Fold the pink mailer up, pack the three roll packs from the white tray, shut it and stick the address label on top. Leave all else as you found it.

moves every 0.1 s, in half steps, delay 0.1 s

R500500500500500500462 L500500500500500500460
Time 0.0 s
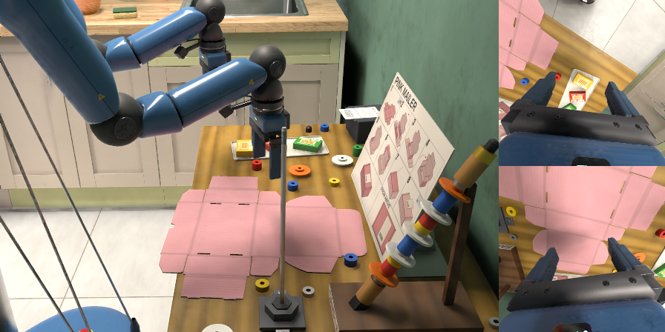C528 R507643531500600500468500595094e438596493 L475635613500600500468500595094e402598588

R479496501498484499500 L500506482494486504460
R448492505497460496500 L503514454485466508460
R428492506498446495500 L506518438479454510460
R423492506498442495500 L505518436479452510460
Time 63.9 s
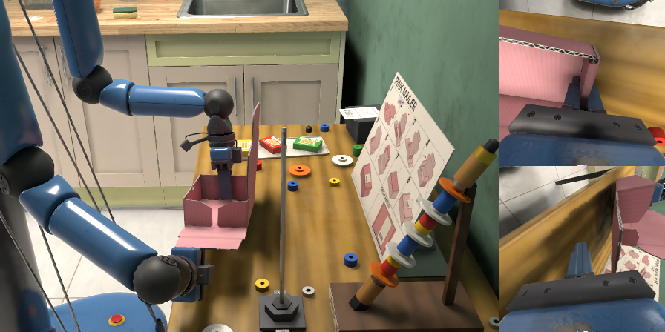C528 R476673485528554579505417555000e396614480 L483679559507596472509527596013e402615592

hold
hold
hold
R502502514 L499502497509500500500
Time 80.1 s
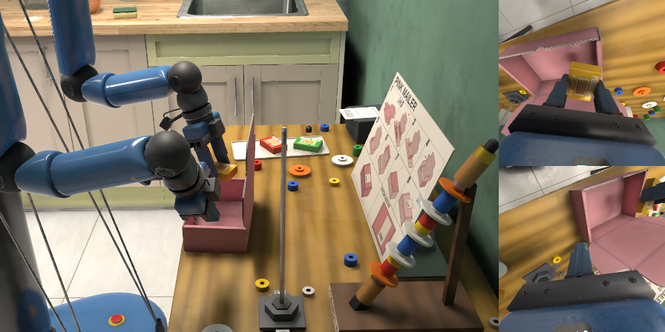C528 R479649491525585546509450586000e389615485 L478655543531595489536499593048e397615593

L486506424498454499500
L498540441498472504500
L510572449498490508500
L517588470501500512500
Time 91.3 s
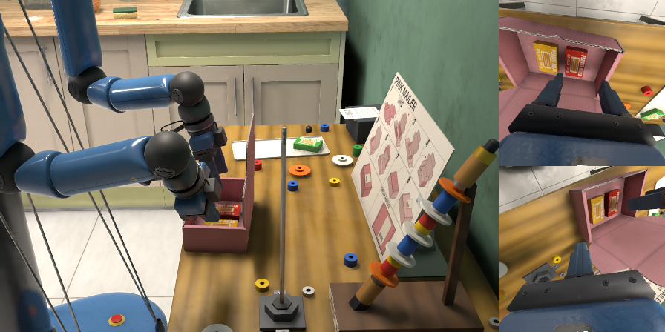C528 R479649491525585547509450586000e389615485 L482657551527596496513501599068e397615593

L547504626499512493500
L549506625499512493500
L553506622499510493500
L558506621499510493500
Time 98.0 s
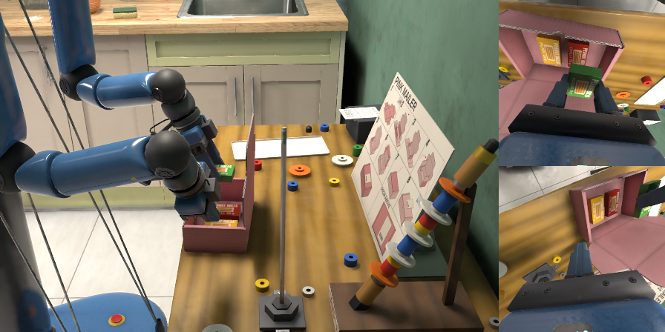C528 R479649491525585547509450586000e389615485 L478656539542591496511499599048e395615595

L506570447
L515582479
L516568495
L512546499
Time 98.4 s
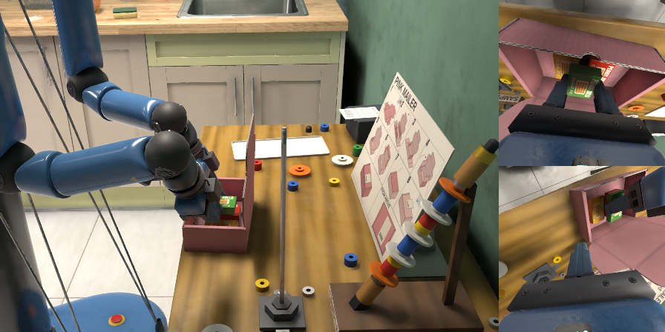C528 R479649491525585547509450586000e388615485 L481671532542591496510500600048e399615591

L505522498
hold
hold
L500502500500500500514
hold
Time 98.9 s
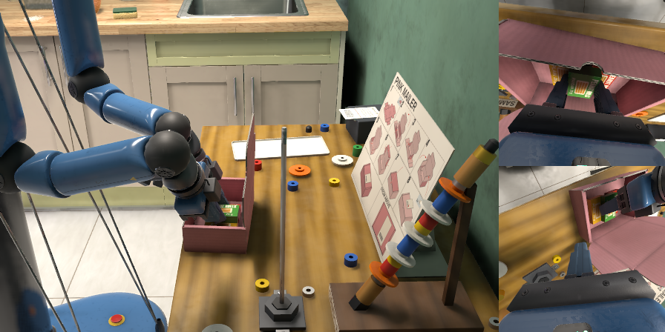C528 R479649491525585547509450586000e388615485 L481674532542591495510500599048e400615591

hold
hold
hold
hold
R491510513491500500500 L496478500
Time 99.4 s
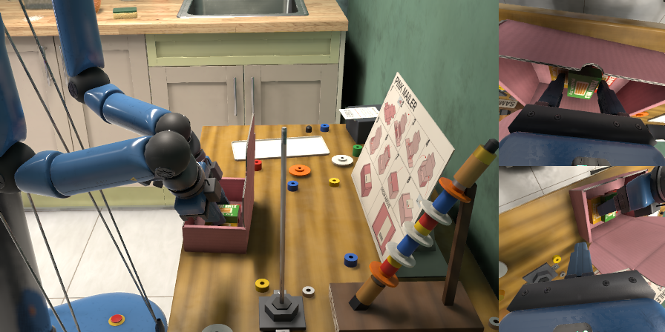C528 R479649491525585547509450586000e388615485 L481674532542591495510500599062e400615591

R472530542473502500500 L487436503
R459544564459502497500 L485414513497496501500
R454548569454502497500 L488422530493490505500
R463538553463502497500 L493446537487480512497
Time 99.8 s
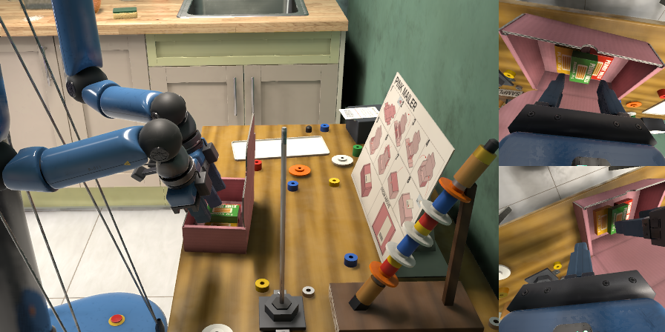C528 R471657502527594522510475596000e377614484 L479659535541591494507503600062e397615593

R483518525481500497500 L497474528479468516500
R497504505496500500500 L501492521474460521500
L503498521471458522500
L502496528471458523500
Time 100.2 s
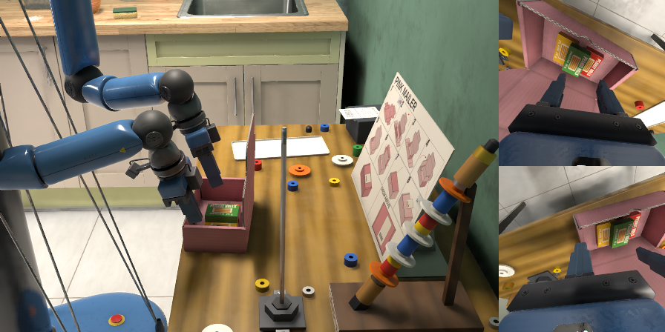C528 R469660505527595514510483598000e375614483 L479655541530594486478521595059e396615593

L501496534471458523500
L503494535471458522500
L503494535471458522500
L505494534471460522500
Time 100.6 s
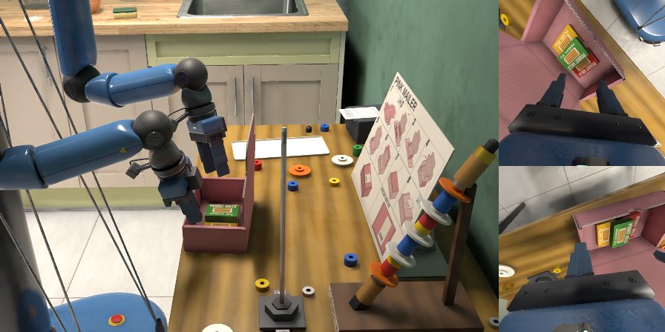C528 R469660506527595514510483598000e375614483 L479654548520594473445534576059e394615594

L505494534471460522500
L505494534473458522500
L506494532473458522500
L505494530471460522500
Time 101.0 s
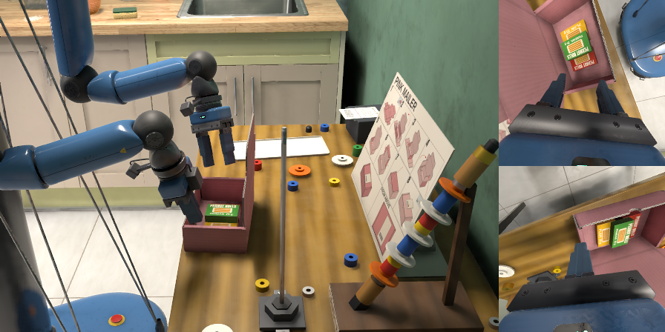C528 R469660505527595514510483598000e375614483 L480653556516590458419536547059e393615593

L504496524471460522500
L504496518471458522500
L507494517471458522500
L507494517471458522500
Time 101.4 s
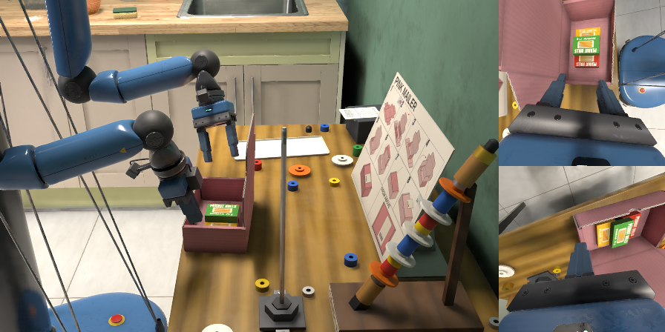C528 R469660505527595514510483598000e375614483 L481652560517581444405528511059e392615592

L510494516471458522500
L518492527471460522500
L536488554474460521500
L559486570475462519500
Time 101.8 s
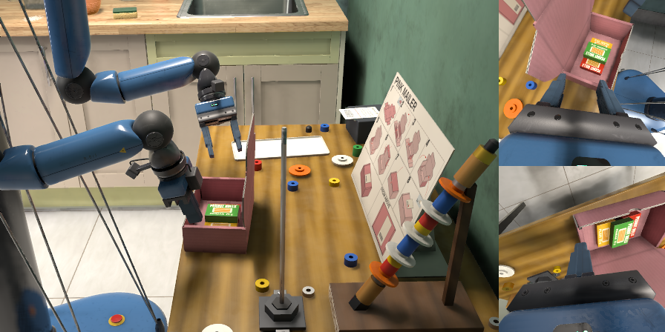C528 R469660505527595514510483598000e375614483 L486650568524571434403511476059e394615592

L584486573478468518500
L580488560485478513500
L543494530493488505500
L511498505
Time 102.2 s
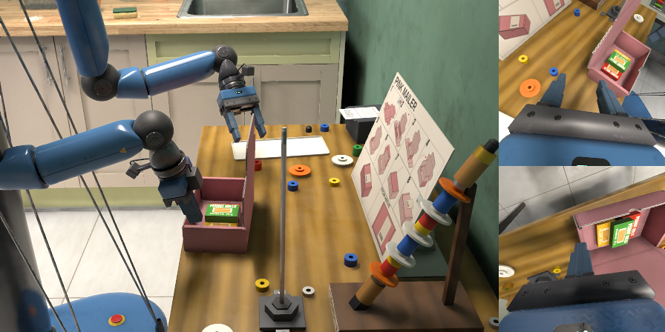C528 R469660506527595514510483598000e375614483 L500648580530565430409497459059e407614595

hold
L496498498
hold
R502502501 L506502501498500499500
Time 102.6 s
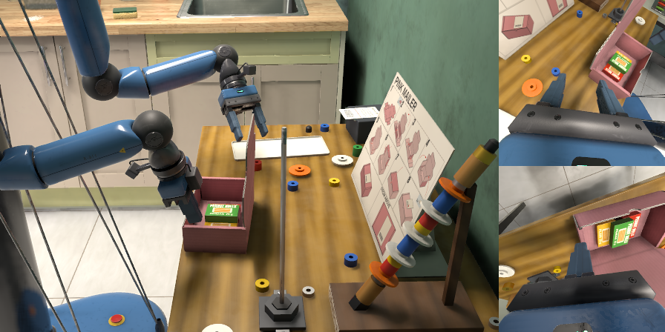C528 R469660505527595514510483598000e375614483 L500648579530565430409498459059e407614595

R501518503 L546500494479500492500
R499534502 L587496487460500482500
R500536500 L589496484455496478500
R500528500 L564500483457488479500
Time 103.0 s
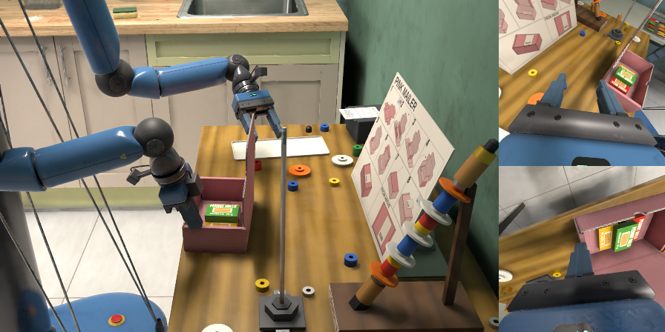C528 R469664506527595514510482598000e374614483 L514647577536543418409498459059e418612599

R501524498 L527508478466480483500
L496516471474476485500
L477518471483480489500
L468514475489486495500
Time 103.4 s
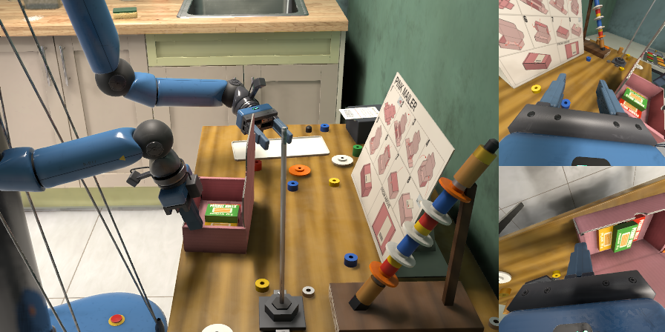C528 R469664506528595515510482598000e374614483 L514650572552521417416498446059e412613597

L460508482
L456504485500500500500
L458498477507510504500
R501524498 L465494467515520510500
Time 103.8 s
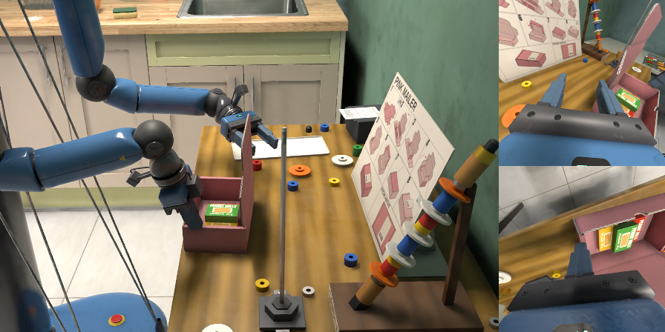C528 R469664506528595515510482598000e374614483 L505650568553521418416499446058e402615594

L476492463519526512500
L484492465520530510500
L489490468520532510500
L495490469518532509500
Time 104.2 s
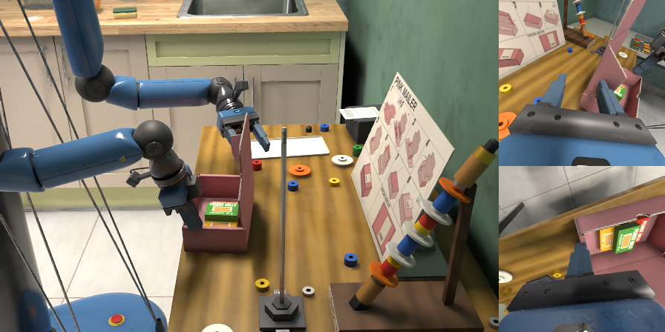C528 R469664505528595514510483598000e374614483 L501648561533537413407499465058e405614594

L497490470517532506500
L500488469516534504500
L499488470516534504500
L501490471516532504500
